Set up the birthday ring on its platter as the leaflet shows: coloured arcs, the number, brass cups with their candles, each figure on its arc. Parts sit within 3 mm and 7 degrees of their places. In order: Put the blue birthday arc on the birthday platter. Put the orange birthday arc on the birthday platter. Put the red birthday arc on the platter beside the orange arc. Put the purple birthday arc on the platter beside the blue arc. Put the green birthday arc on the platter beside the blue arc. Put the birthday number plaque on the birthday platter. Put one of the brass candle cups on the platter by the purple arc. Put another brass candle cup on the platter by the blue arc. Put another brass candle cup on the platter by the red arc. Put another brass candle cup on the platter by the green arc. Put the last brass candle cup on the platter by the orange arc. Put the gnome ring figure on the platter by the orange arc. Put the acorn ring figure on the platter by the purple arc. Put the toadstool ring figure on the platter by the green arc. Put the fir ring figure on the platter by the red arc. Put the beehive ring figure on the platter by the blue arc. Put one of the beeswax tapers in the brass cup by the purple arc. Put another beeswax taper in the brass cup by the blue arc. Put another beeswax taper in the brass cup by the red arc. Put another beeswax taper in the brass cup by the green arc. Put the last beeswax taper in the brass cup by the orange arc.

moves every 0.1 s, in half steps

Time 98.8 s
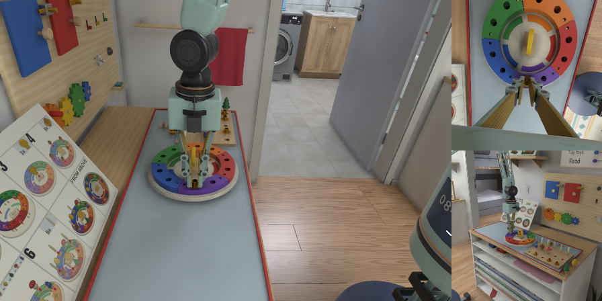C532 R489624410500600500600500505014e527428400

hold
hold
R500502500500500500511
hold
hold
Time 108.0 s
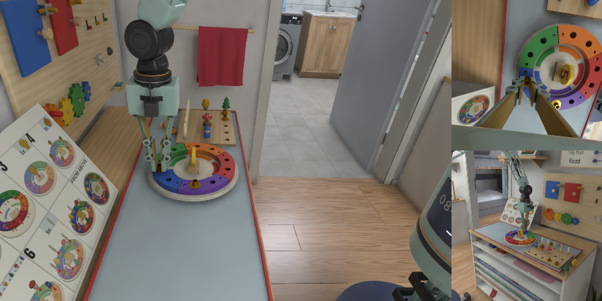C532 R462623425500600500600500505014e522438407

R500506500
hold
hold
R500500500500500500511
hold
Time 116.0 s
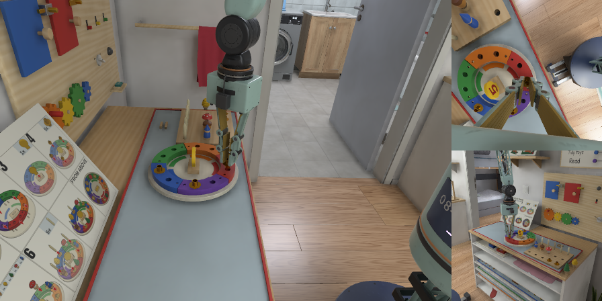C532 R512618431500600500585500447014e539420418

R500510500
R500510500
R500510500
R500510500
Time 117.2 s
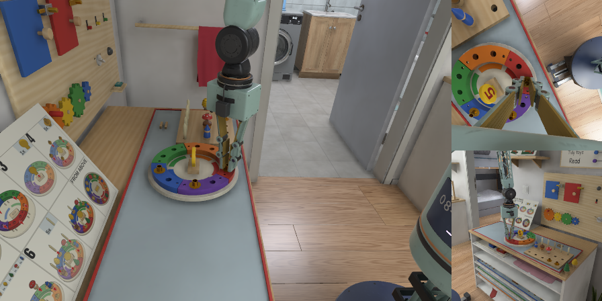C532 R512624431500600500585500447014e536424420

R500500500
hold
hold
hold
R500498500
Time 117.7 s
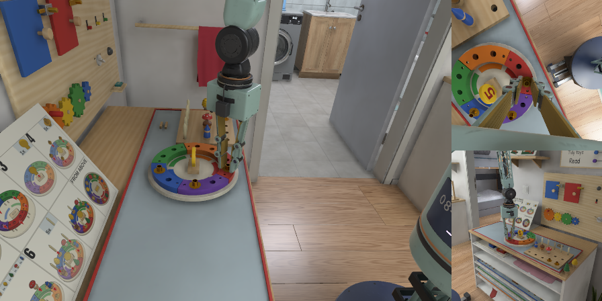C532 R512624431500600500585500447025e536424420

R500494500
R500484500
R501478504500500500503
R500476517
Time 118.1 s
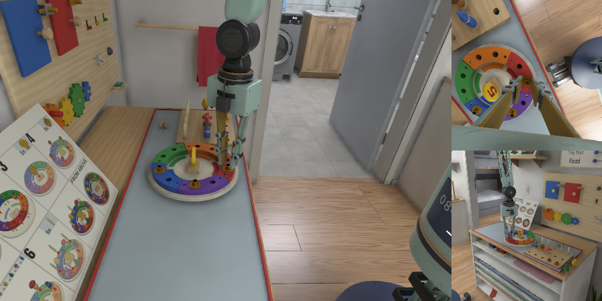C532 R512620432500600500585500447028e538422419

R499482533
R498490558
R499496583
R500500604
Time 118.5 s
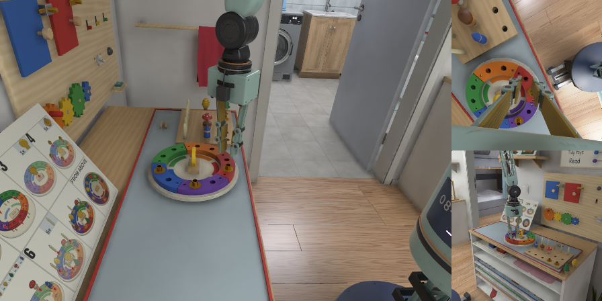C532 R512618446500600500585500447028e542421426

R498500616
R497500624
R498502626
R500500624
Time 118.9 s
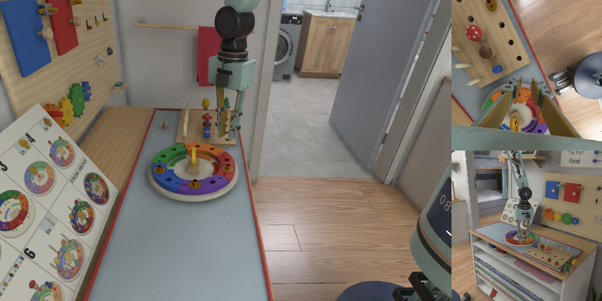C532 R511618471500600498585499447028e549425442

R499500623
R499500623
R499502623
R500502624
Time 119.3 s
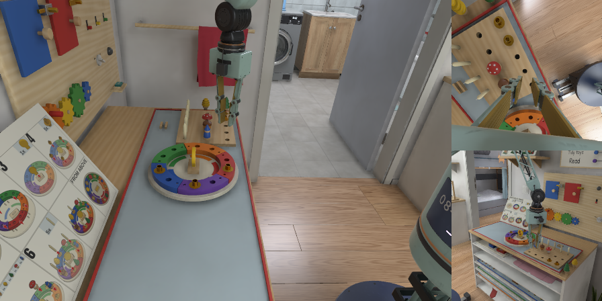C532 R511618497500600498585499447028e554431456

R500502622
R498502618
R498502606
R499508586
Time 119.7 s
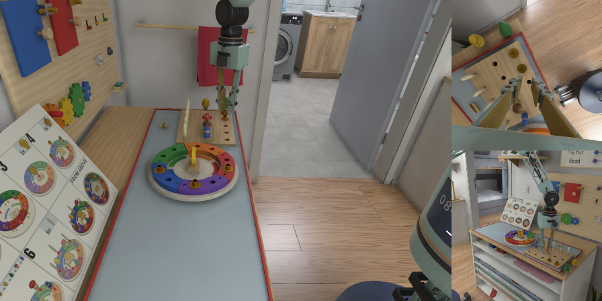C532 R511618521500600498585499447028e559440468

R500514560
R499516536
R497516517
R498514504
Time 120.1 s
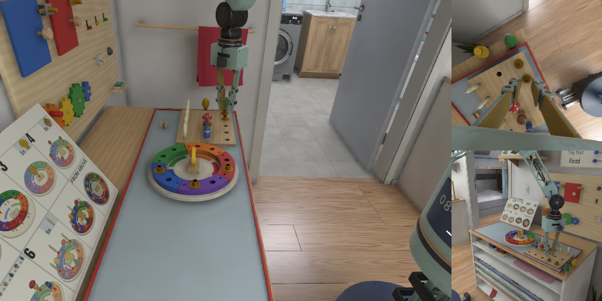C532 R510621528500600499585499447028e560445473

hold
hold
R499500498
R500502500
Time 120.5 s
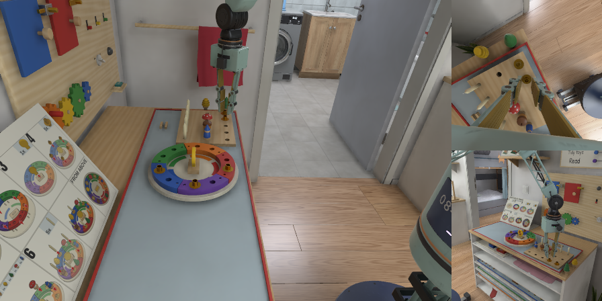C532 R510622528500600500585500447028e560445473

hold
hold
hold
R500508500
R500516500
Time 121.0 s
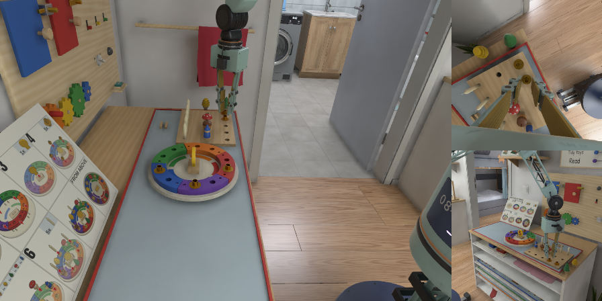C532 R510623528500600500585500447028e560446473

R500526500
R500530500
R500526500
R500516500500500500481
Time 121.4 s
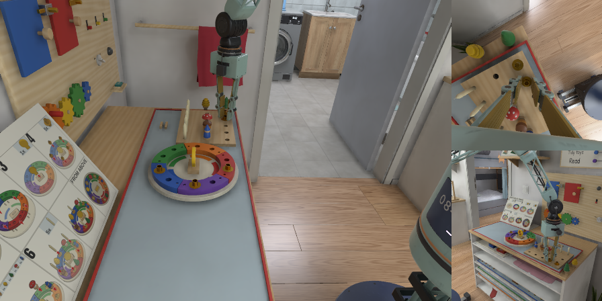C532 R510629528500600500585500447028e558450475

hold
R500500500
hold
hold
hold
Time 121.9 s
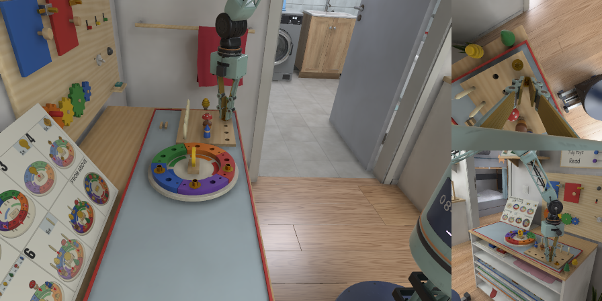C532 R510629528500600500585500447014e558450475

R500500500500500500493
hold
hold
R499490498
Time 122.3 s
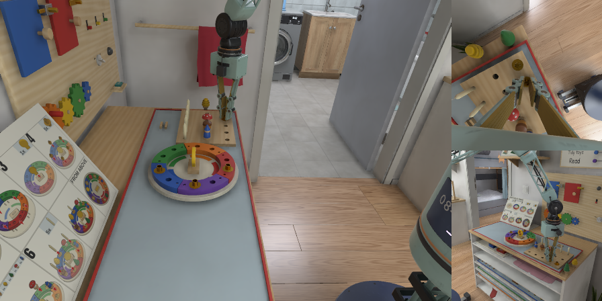C532 R510629528500600500585500447014e558450475

R499478498
R495452494
R490436483
R480426463
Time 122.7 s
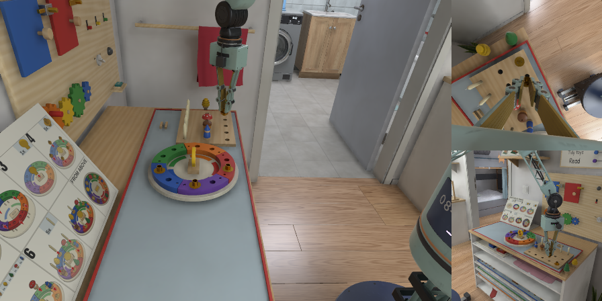C532 R509618525499600501585501447014e559443471

R468436444
R454458424
R444480407
R440494398
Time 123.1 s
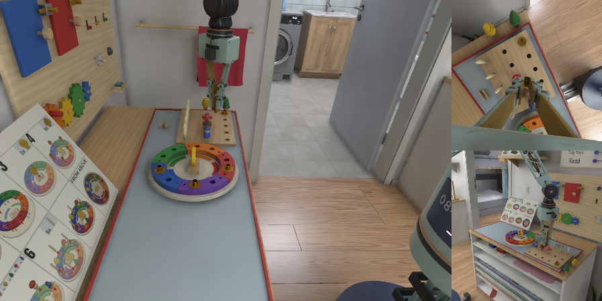C532 R499610508500600501584500447014e555434460

R440498395
R438498396
R438500396
R439500394
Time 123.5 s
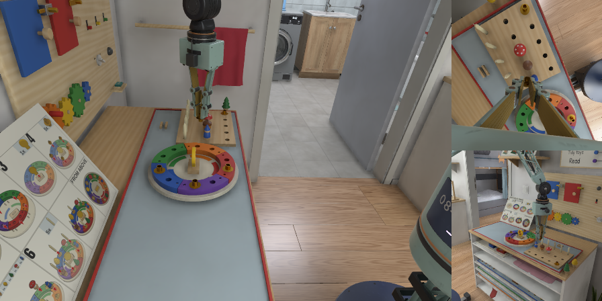C532 R486610486501600501585500447014e545432446

R439500394
R441500397
R442502401
R449502414
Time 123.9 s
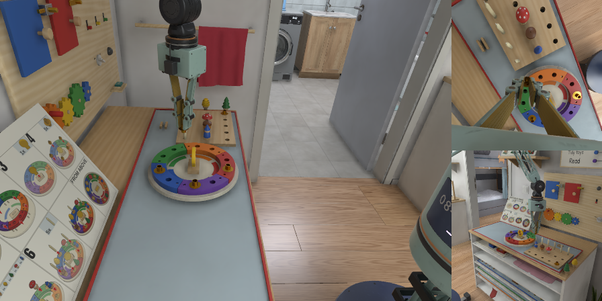C532 R473610465501600501585500447014e537431431

R458506429
R473514453
R484524472
R493530488
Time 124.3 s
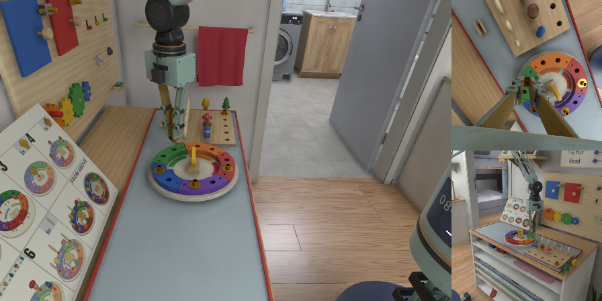C532 R468614455501600501585500447014e531434425

R498532497
R500524500
R501514502
hold
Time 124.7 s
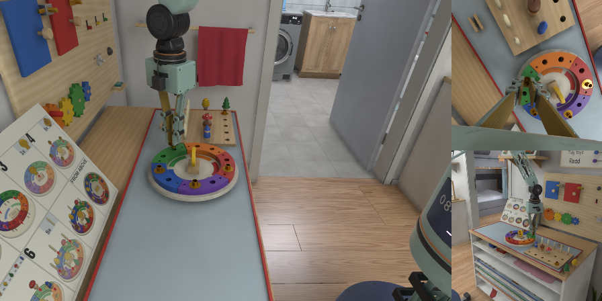C532 R468618455500600500585500447014e530437426

R500502500
hold
hold
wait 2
R501502502
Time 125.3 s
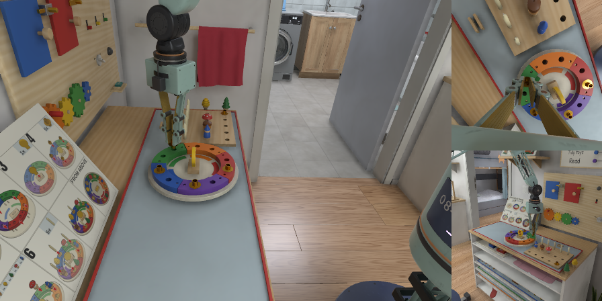C532 R468618455500600500585500447014e529437426

R502506503
R501510502
R500510500
R500510500
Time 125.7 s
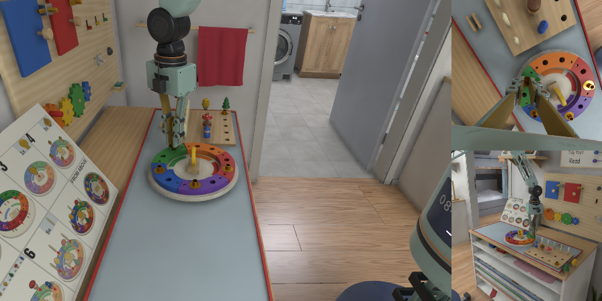C532 R468620455500600500585500447014e529439426

R500510500
R500512500
R500512500
R500512500
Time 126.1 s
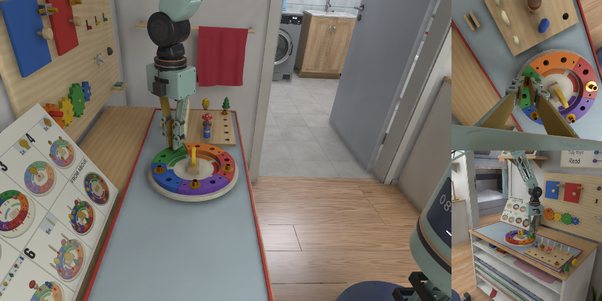C532 R468623455500600500585500447014e528440427

R500510500
hold
hold
R500502500500500500512
hold
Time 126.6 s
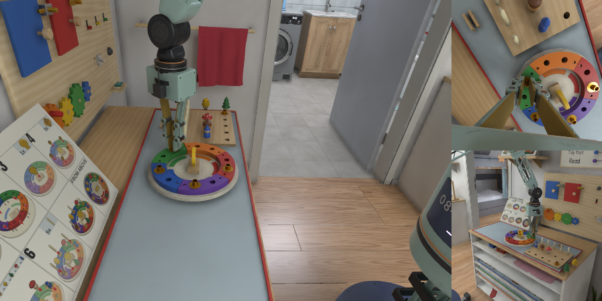C532 R468624455500600500585500447014e528441427

hold
hold
R500498500
R500496500
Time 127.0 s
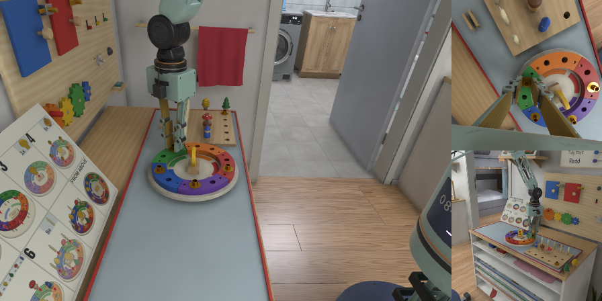C532 R468624455500600500585500447026e528441427

R500494500
R501486502
R502476503
R508456514
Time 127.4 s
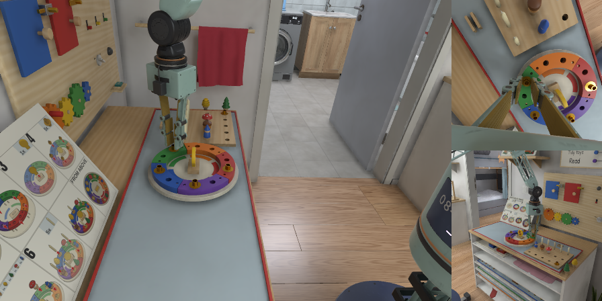C532 R468621456500600500585500447026e529439426

R514444529
R525450554
R535472574
R543490592
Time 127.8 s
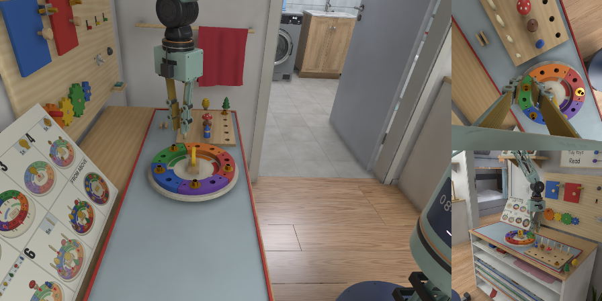C532 R473611466500600500585500447026e536433432

R549496603
R552500608
R555502611
R554500610
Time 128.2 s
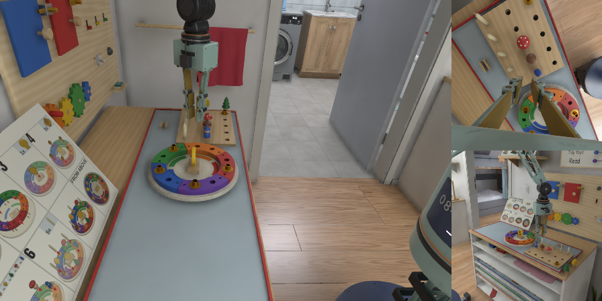C532 R484611488500600499585500447026e544434446

R553500612
R554502610
R552502611
R554502610
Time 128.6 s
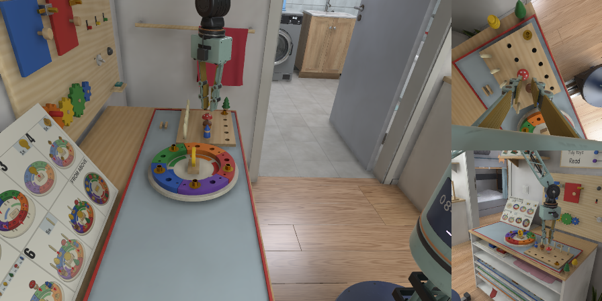C532 R495611512500600499585499447026e553438461

R552500608
R550502605
R545508594
R536520575
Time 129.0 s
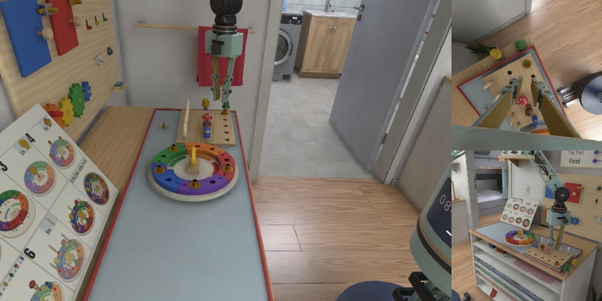C532 R506611534500600498585499447026e561443473

R526532555
R515544531
R505546514
R501532502
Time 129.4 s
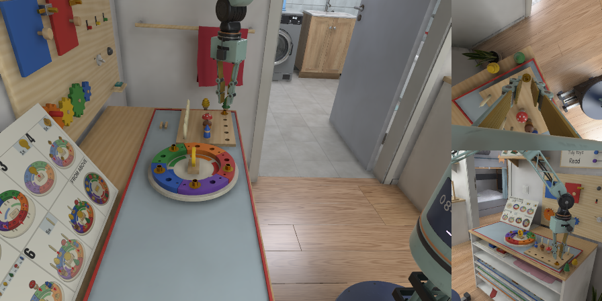C532 R510619542500600499585499447026e562451479

R499518498
R499506498
hold
R500504500
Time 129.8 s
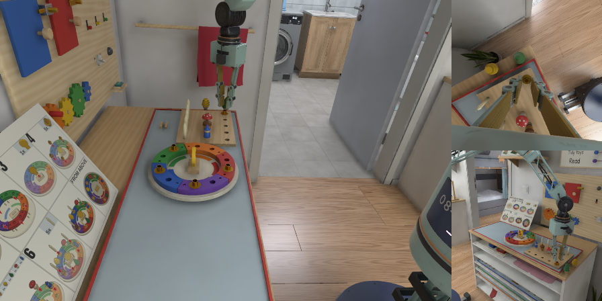C532 R510622542500600500585500447026e562452479

hold
hold
hold
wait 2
R500506500
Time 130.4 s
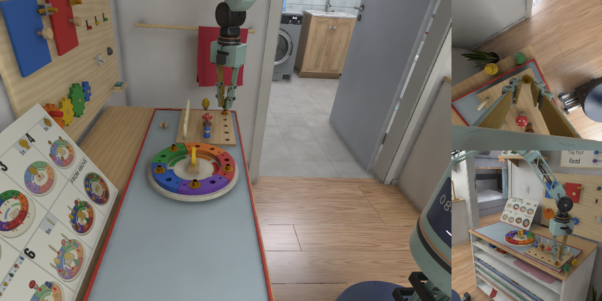C532 R510622542500600500585500447026e562452479

R499514498
R499526498
R500532500
R500528500
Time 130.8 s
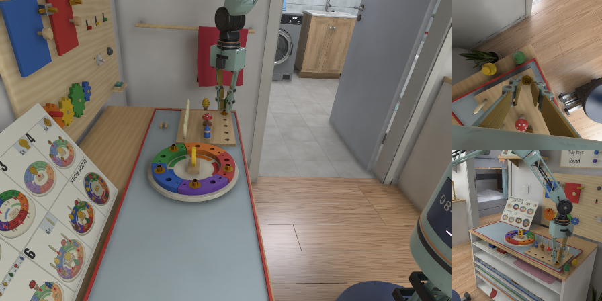C532 R510627542500600500585500447026e561456480

R500516500501500502483
hold
R502502499500500500500
R500500500
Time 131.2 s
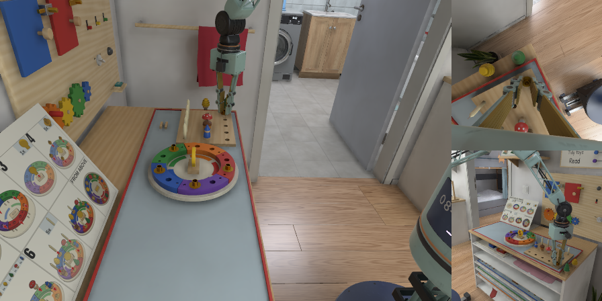C532 R510629542500600500585500447016e560457481

hold
hold
R500500500500500500493
hold
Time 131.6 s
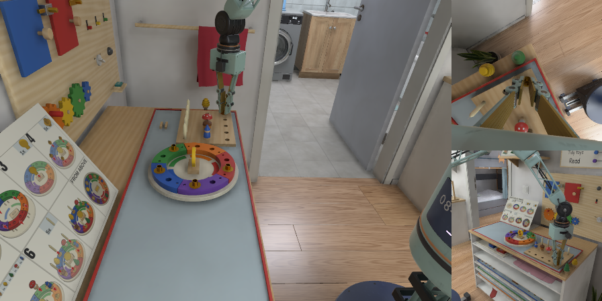C532 R510629542500600500585500447014e560457481

R500498500
R500490500
R499478498
R498454491
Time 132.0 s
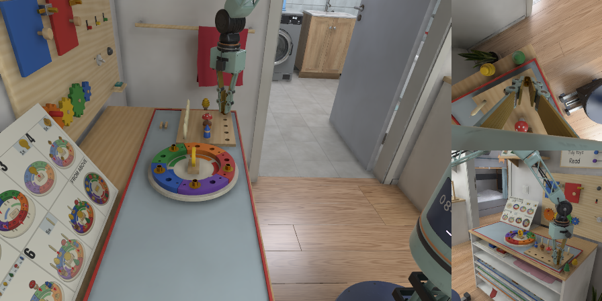C532 R510627542500600500585500447014e561455480

R499436481
R495434459
R491450437
R488472410
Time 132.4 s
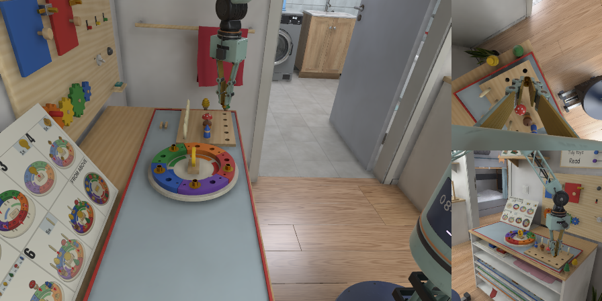C532 R508615534499600501585501447014e562443473

R486488393
R483498383
R485500382
R485500379
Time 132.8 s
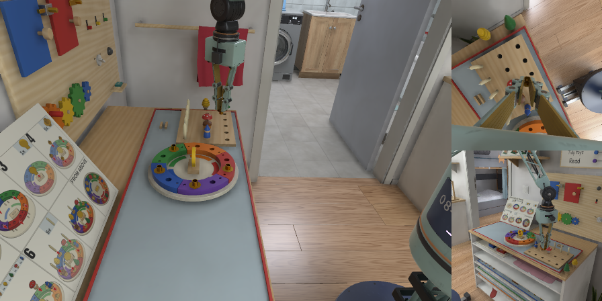C532 R505613510500600502585501447014e556433460

R484500380
R485500379
R485500379
R485500382
